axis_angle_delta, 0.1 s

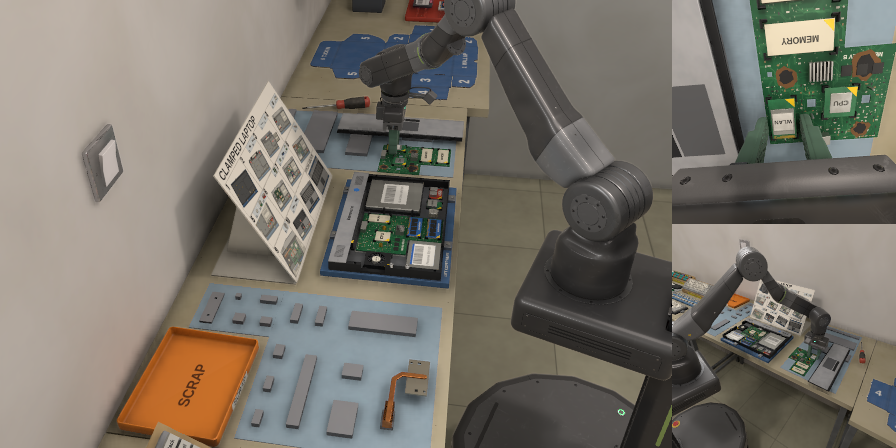R 613 -281 817, 0 0 -100, -33 95 0, 35. Base. Camera -28 1139 1744, 40 -69 -60, -87 -48 -2

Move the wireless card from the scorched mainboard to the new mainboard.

position: 0.1 -0.1 0.1; rotation: 0.60 -0.80 0.00 0.5; gripper: 0.0
base: 0.0 0.0 0.0
